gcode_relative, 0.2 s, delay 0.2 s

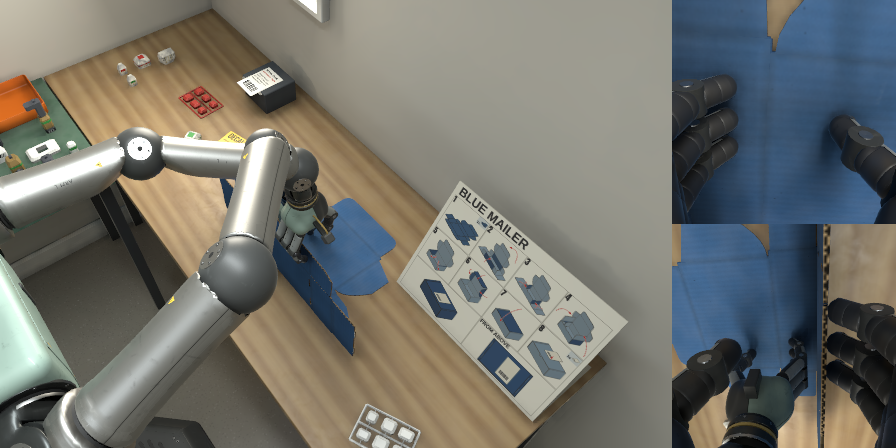R 629 -45 212, 9 0 -100, -100 2 -9, 55, tips 0 -37 145, 23 36 147, 0 36 147, -23 36 147. L 682 93 20, 0 0 -100, 100 -1 0, 59, tips 0 39 145, 23 -38 146, 0 -38 146, -23 -39 146. Base. Camera 235 -623 1200, 37 47 -80, 78 -62 0

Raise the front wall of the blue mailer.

T1 G91 G1 X-39.7 Y0.5 Z0.8 A0.2 B-0.8 C0.1 S54.5
T2 G91 G1 X0.3 Y0.4 Z-0.1 A0.0 B0.0 C0.0 S62.3
